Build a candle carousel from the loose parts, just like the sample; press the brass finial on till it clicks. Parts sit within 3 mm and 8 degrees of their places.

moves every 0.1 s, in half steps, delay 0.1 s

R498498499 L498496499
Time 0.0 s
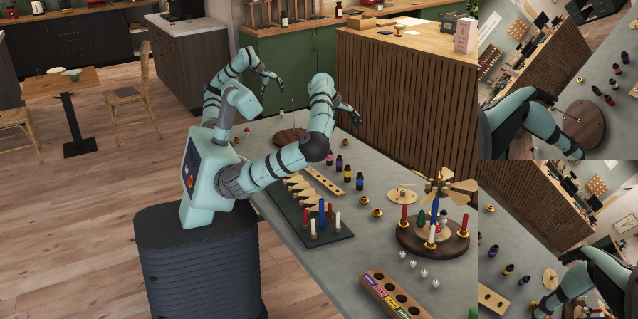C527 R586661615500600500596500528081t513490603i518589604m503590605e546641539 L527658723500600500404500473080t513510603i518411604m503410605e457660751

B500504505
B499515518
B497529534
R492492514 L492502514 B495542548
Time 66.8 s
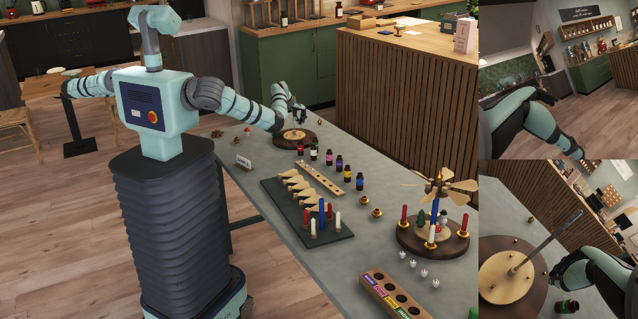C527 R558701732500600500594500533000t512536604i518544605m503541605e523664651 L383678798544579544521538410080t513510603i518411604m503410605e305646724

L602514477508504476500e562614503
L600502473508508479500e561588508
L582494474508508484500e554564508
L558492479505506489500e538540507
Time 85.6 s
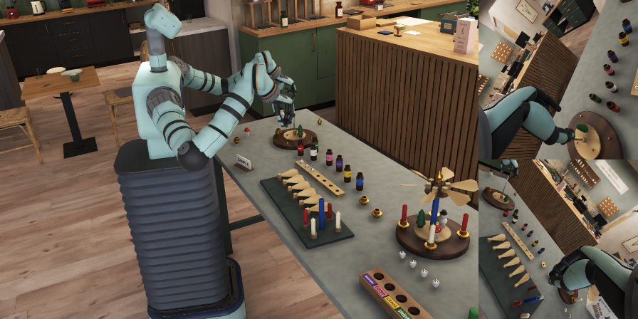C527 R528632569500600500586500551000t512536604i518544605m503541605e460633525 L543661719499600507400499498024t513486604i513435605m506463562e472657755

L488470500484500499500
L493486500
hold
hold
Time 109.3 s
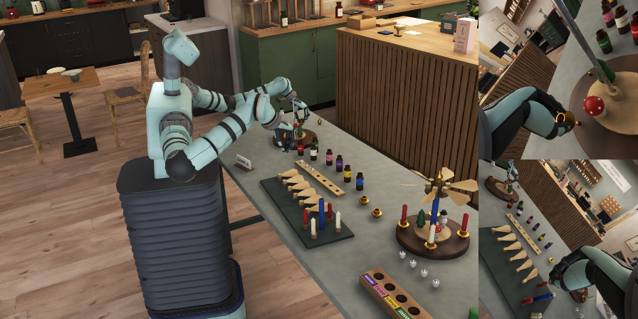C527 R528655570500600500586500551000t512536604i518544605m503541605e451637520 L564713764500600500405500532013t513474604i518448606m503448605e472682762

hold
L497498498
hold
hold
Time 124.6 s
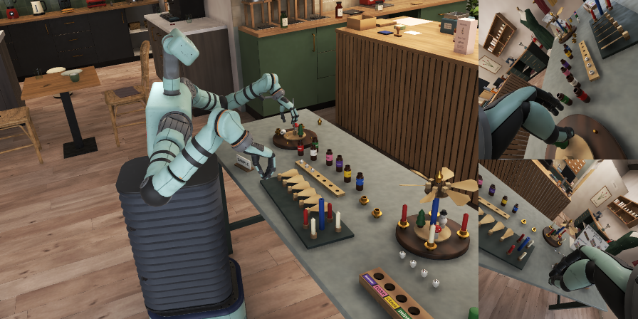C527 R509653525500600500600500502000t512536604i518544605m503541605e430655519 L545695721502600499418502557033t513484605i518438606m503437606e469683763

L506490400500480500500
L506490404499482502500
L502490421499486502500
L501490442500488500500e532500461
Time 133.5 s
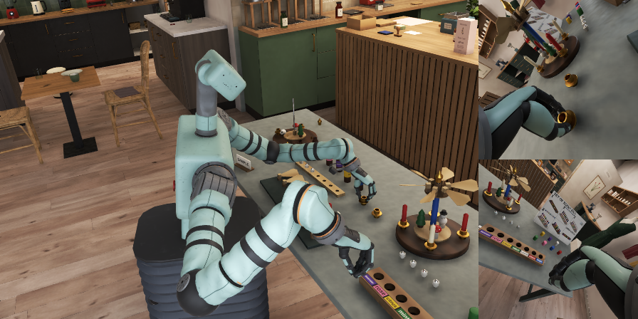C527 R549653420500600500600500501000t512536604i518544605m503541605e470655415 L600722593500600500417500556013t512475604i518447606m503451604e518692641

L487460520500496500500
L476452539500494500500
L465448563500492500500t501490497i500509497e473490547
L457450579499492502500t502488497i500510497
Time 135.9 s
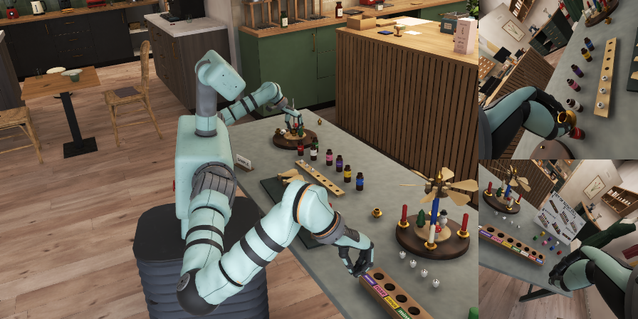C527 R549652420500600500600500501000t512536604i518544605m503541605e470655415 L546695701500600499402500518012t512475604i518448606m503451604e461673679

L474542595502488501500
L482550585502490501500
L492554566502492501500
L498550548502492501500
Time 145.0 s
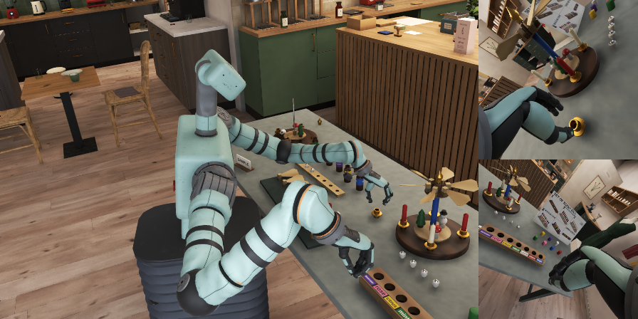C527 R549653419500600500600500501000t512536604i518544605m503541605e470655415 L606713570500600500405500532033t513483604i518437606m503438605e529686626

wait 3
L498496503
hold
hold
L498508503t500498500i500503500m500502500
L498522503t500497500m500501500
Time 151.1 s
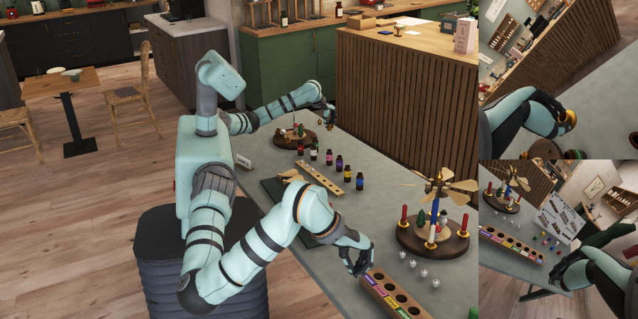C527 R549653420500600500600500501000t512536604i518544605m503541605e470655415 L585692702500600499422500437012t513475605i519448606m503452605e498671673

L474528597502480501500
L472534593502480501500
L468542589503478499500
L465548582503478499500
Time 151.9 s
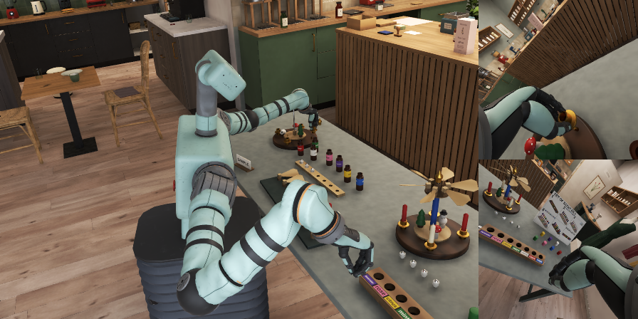C527 R549653420500600500600500501000t512536604i518544605m503541605e470655415 L573711734500600500442500418012t513475605i519448606m503452605e498670674

L492512505
L496502500
hold
hold
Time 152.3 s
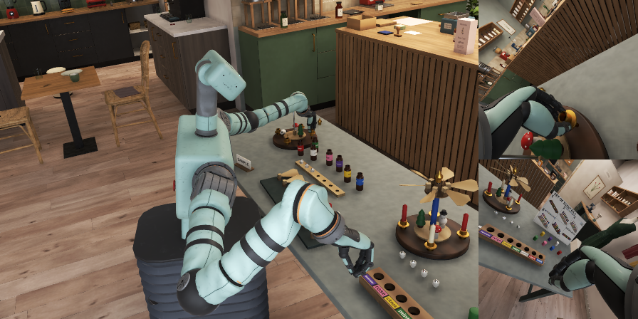C527 R549653420500600500600500501000t512536604i518544605m503541605e470655415 L572713735500600500444500417012t513475605i519448606m503452605e497671674

hold
Lt501487496i499511496m500501500
hold
L499496497
hold
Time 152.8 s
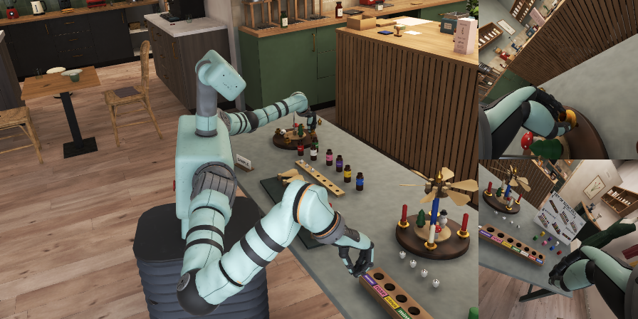C527 R549653420500600500600500501000t512536604i518544605m503541605e470655415 L572713734500600500444500417012t512475604i519448605m503452605e497671674

hold
L498496499
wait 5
L496498500
L494502501
L493504503501500498500
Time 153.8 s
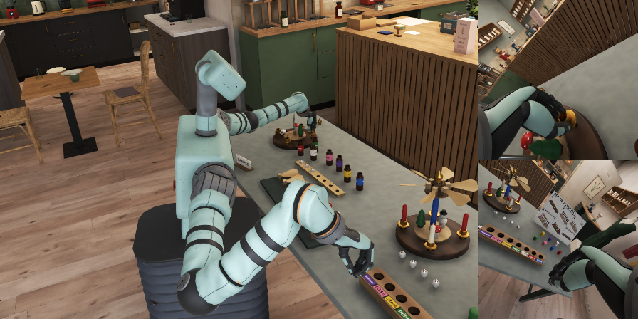C527 R549653420500600500600500501000t512536604i518544605m503541605e470655415 L572714734500600500444500417012t512475604i519448605m503452605e497671674

L494506501
L497508501
L498510499
L498508499t503487496m500502499
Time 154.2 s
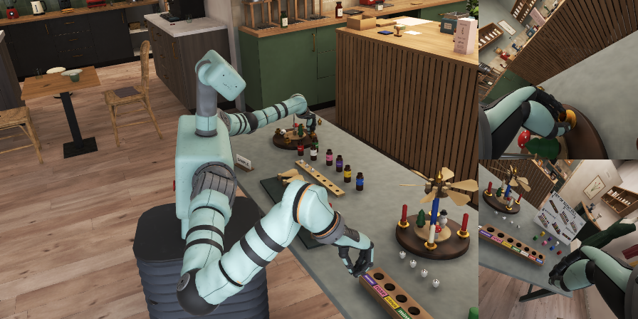C527 R549653420500600500600500501000t512536604i518544605m503541605e470655415 L572716735501600500444501417012t512475604i519448605m503452605e497672673

L498506499
L498506499
L498504499
hold
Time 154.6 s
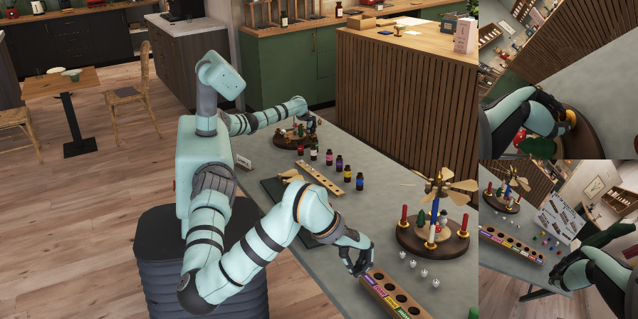C527 R549653420500600500600500501000t512536604i518544605m503541605e470655415 L572718735501600501444501417012t513475605i519448605m503452605e497673673

hold
Lt502491497i499508497
L497498501t500497500i500502500m500501500
Lt500501500i500499500m500499500
L498498499t500501500i500499500m500498500
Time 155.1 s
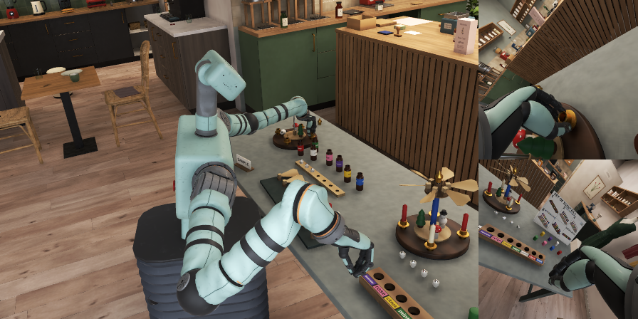C527 R549653420500600500600500501000t512536604i518544605m503541605e470655415 L572718735501600501444501417014t513476605i519447606m503452605e497673673

Lt500502500i500498500m500497500
Lt500502500i500498500m500497500
Lt500505500i500494500m500492500
Lt500504500i499494500m500492500
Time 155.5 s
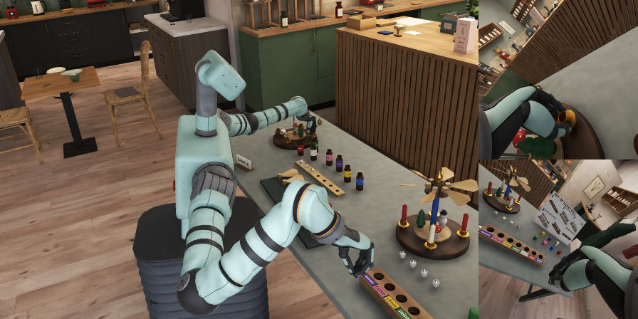C527 R549653420500600500600500501000t512536604i518544605m503541605e470655415 L572718735501600501444501417019t513478605i519444606m503448605e497673673

Lt500502500
Li499499500
Li500501500
L497494501
L497490501
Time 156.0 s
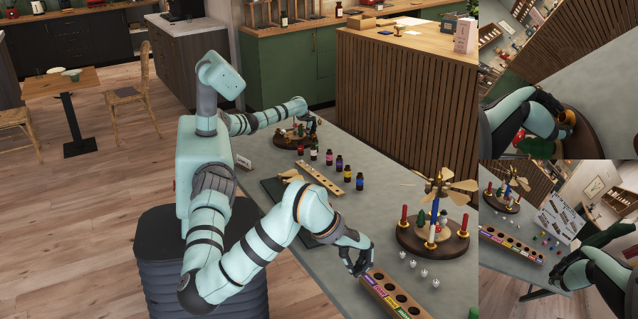C527 R549653420500600500600500501000t512536604i518544605m503541605e470655415 L572718735501600501444501417026t513481605i518441606m503442605e497673673

L498478499
L498468496
L498462492500506500500
L497462482500514500500
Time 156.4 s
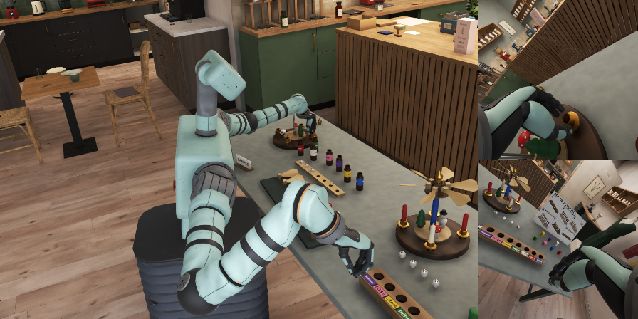C527 R549653420500600500600500501000t512536604i518544605m503541605e470655415 L572713734501600501443501418026t513481605i518441606m503441605e496672674

L496460457500522500500
L495460433500528500500
L494466416500534500500
L495472407497536501500
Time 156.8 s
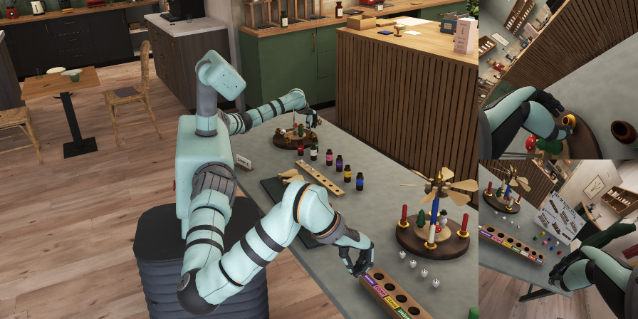C527 R549653420500600500600500501000t512536604i518544605m503541605e470655415 L571705723501600501429502429026t513480605i518441606m503441605e486673677

L495476402497536501500
L495480402497536501500
L495484402497536501500
L493486401497536501500
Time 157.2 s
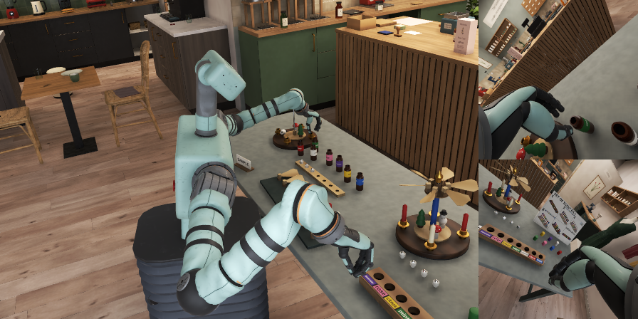C527 R549653420500600500600500501000t512536604i518544605m503541605e470655414 L571701702500600501413501451026t513480605i518441606m503441605e479675678

L493486401497538501500
L496486401498538499500
L496488401498536499500
L494490400497536501500
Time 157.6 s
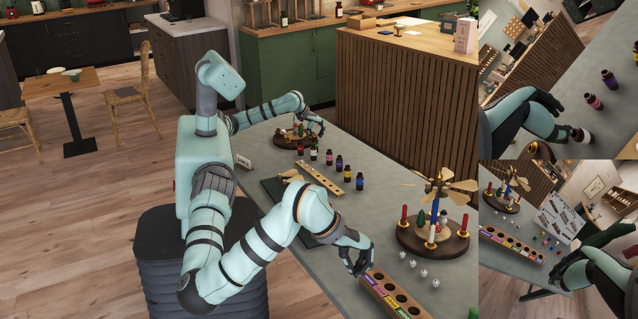C527 R549653420500600500600500501000t512536604i518544605m503541605e470655415 L570698677501600501402501480026t513480605i518441606m503441605e476675678

L495488402499536502500e513506494
L495488402499536502500e519508493
L496486401497538501500e521506492
L496486401497538501500e526504493
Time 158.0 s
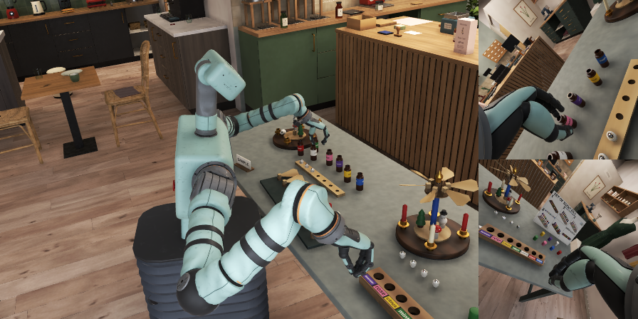C527 R549653420500600500600500501000t512536604i518544605m503541605e470655415 L570697658500600501400500504026t513480605i518441606m503441605e480676677

L495484402497536501500e531502491
L496484405497534501500e537502490
L497486422498530499500e534502491
L497488444498522499500e526502493
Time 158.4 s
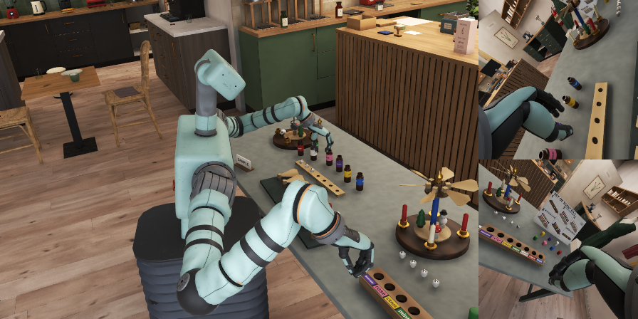C527 R549653420500600500600500501000t512536604i518544605m503541605e470655415 L569694638500600501405500530026t513480605i518441606m503441605e487676675

L496492472e515500495
L498494492e507500497
hold
L499498502500502500500
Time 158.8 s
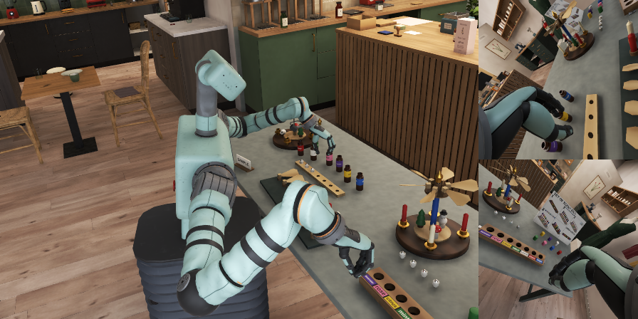C527 R549653420500600500600500501000t512536604i518544605m503541605e470655415 L569693632500600500407500536026t513480605i518441606m503441605e488676675

hold
hold
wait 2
L496498502
hold
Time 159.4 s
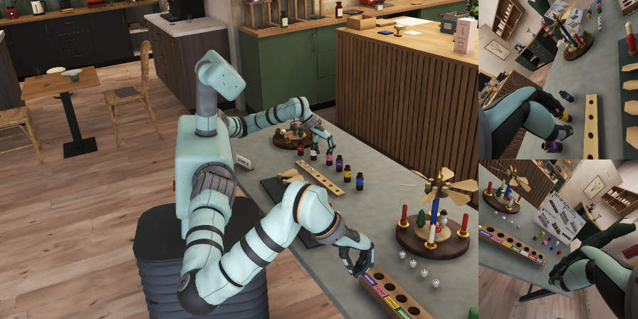C527 R549653420500600500600500501000t512536604i518544605m503541605e470655415 L569693632500600500407500537026t513480605i518441606m503441605e488676675

hold
hold
B499502500
B498509500
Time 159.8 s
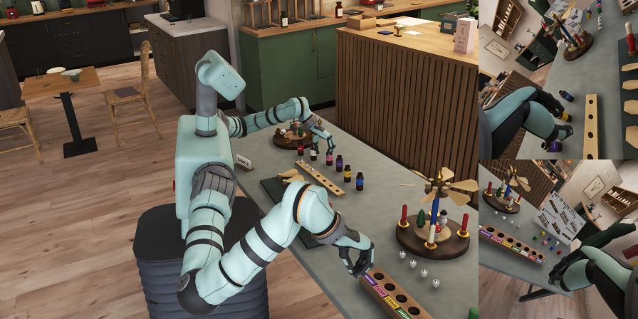C527 R549653420500600500600500501000t512536604i518544605m503541605e470655415 L569693632500600501407500537026t513480605i518441606m503441605e488676675

B495518500
B492526501
B490534501
B488542501
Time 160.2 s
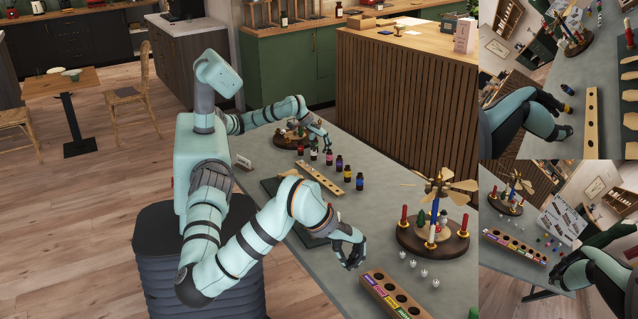C527 R544653433500600500600500501000t512536604i518544605m503541605e466655425 L564693646500600501407500537026t513480605i518441606m503441605e483676686

L498498503 B486548501
B485553501
B483558501
B482562501
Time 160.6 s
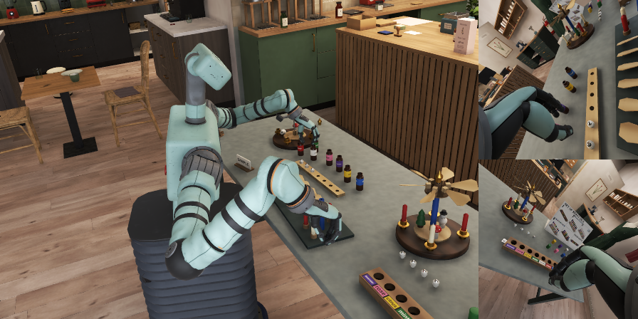C527 R537653453500600500600500502000t512536604i518544605m503541605e458655448 L556693666500600501407500537026t513480605i518441606m503441605e474676708

B482564501
B481566501
B481566501
B481564501
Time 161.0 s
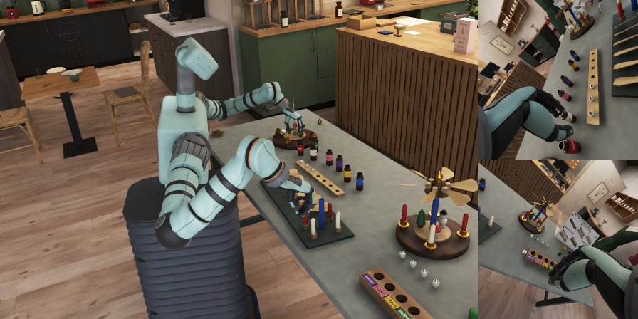C527 R526653482500600500600500502000t512536604i518544605m503541605e447655476 L544693695500600500407500536026t513480605i518441606m503441605e463676736

B482562502
B483559502
B484555501
B486549500
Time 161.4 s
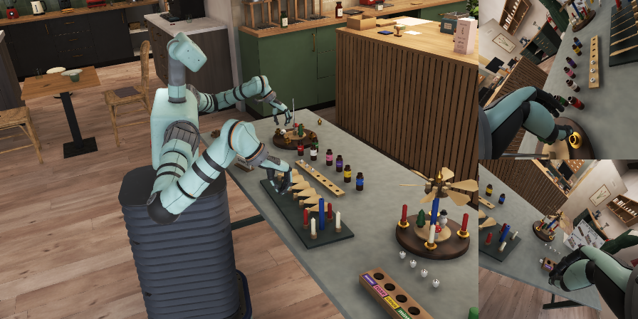C527 R516652508500600500600500502000t512536604i518544605m503541605e437655501 L533693721500600500407500536026t513480605i518441606m503441605e452676762

B488542501
B490535501
B492527501
B495519500
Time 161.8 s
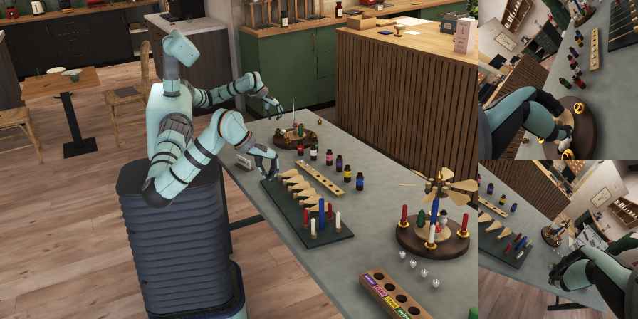C527 R510652525500600500600500503000t512536604i518544605m503541605e432655517 L526693738500600500407500536026t513480605i518441606m503441605e446676777

B497511500
hold
hold
hold
